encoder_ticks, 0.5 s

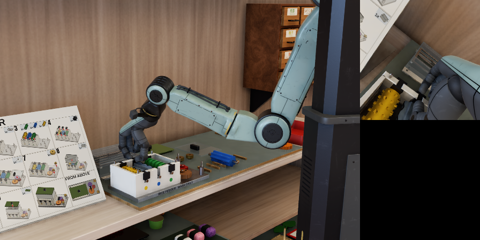R joints -67 13 100 -17 -86 31, 333 494 84, -7 -5 -100, 83 54 -9, 7, tips 22 36 129, 24 72 131, 8 52 90, -13 48 80. Torso joints 701. Base. Camera -1117 628 579, 95 -18 -24, -19 -98 1
1283,2196,3181,1849,1075,2403,7,22,36,129,24,72,131,8,52,90,-13,48,80,701,0,0,2048

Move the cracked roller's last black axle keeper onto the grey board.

1283,2196,3180,1849,1075,2403,0,23,40,127,25,68,129,8,53,83,-13,48,74,701,0,0,2048
